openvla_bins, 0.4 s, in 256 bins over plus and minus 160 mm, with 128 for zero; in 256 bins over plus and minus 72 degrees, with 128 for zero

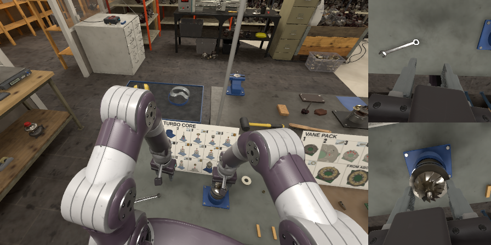R 168 290 770, 0 69 72, 99 7 -7, 58. L -82 238 742, 0 69 72, 96 20 -20, 46. Base. Camera 1790, 0 -70 -72

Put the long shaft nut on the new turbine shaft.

128 121 121 128 128 128 158 128 128 128 128 128 128 124 128 128 128
